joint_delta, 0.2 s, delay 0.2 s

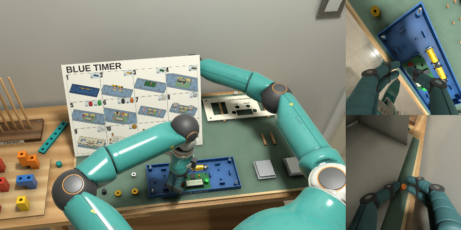R joints 108 53 -72 54 122 -51 17, 760 -117 32, 37 63 -68, 92 -19 34, 13, tips 0 -15 145, 12 14 147, -12 15 147. L joints 129 42 -77 109 -74 92 31, 398 -5 58, -3 6 -100, 43 -90 -7, 14, tips 0 16 145, 12 -15 147, -12 -16 147. Torso joints 352. Base. Camera -39 353 985, 53 -40 -74, -60 -80 1

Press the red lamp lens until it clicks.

R500498501495500499496492t500503499i500497499m500497499 L490495493503488492504501t500500500i500500500m500500500 B500500500
